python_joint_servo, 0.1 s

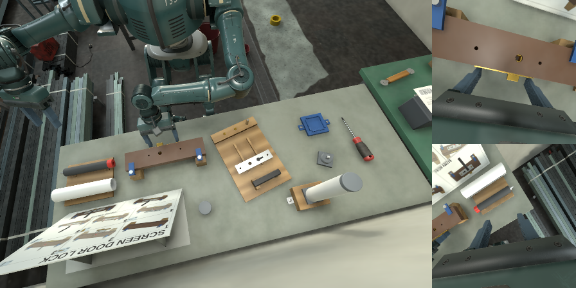R joints 59 72 -36 119 -104 101 48, 436 -363 213, 37 -6 -93, -18 -98 0, 56. L joints 76 9 -86 95 -121 94 93, 458 -31 59, 30 5 -95, 16 -99 0, 92. Torso joints 323. Base. Camera 765 180 740, -39 -1 -92, 5 100 -3
right.servo_j([1.025, 1.265, -0.632, 2.081, -1.818, 1.760, 0.835])
right.gripper.move(0.056)
left.servo_j([1.327, 0.153, -1.498, 1.657, -2.120, 1.645, 1.631])
left.gripper.move(0.092)
torso.move(0.323)
base.move(0.000, 0.000, 0.000)

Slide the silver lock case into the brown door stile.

right.servo_j([1.026, 1.263, -0.633, 2.079, -1.819, 1.760, 0.834])
left.servo_j([1.328, 0.154, -1.498, 1.653, -2.122, 1.642, 1.627])
